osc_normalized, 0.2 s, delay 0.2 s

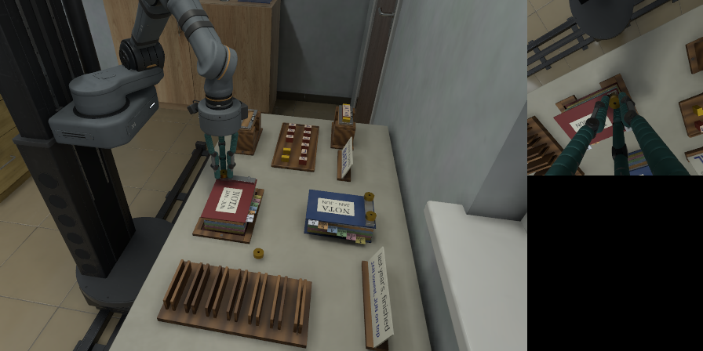R 444 -111 81, -1 0 -100, -29 96 0, 23. Base. Camera 664 -827 655, -12 77 -62, 99 17 2

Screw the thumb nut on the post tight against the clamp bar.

[0.000, 0.000, 0.000, 0.002, 0.006, -0.644, 0.77, 0.000, 0.000, 0.000]
